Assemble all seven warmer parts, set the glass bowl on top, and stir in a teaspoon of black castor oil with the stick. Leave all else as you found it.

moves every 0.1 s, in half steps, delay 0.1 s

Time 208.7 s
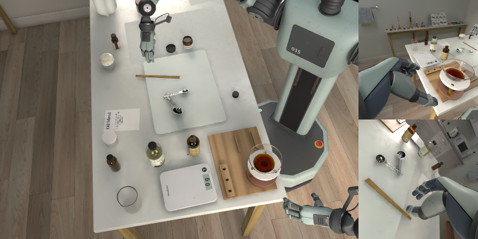C559 R450770493500600500488500401024t512521604i520557606m505558605r492534555e498675516 L572750332485568572598500521073t513503605i518418605m503418606r490418602e647699359

hold
hold
hold
hold
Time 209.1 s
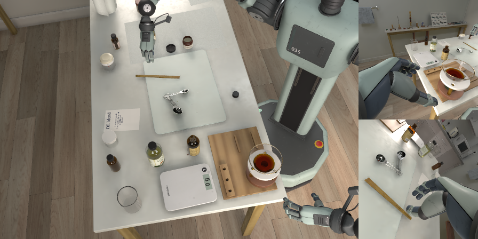C559 R450771493500600500488500401024t512521604i520557606m505558605r492534555e498675516 L572750332485568571598500521073t513503605i518418605m503418606r490418602e647699359

hold
hold
hold
hold
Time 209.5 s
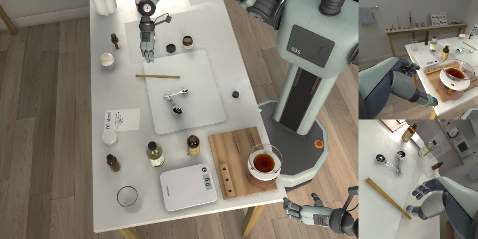C559 R450771493500600500488500401024t512521604i520557606m505558605r492534555e498675516 L572750332485568571598500521073t513503605i518418605m503418606r490418602e647699359

hold
hold
hold
hold
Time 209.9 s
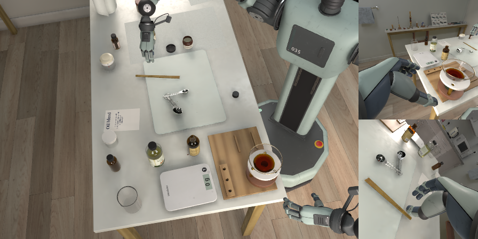C559 R450771493500600500488500401024t512521604i520557606m505558605r492534555e498675516 L572750332485568571598500521073t513503605i518418605m503418606r490418602e647699358

hold
hold
R503500501
hold
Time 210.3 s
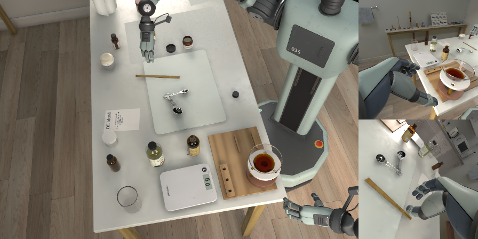C559 R450771493500600500488500401024t512521604i520557606m505558605r492534555e498675516 L572750332485568572598500521073t513503605i518418605m503418606r490418602e647699358

done
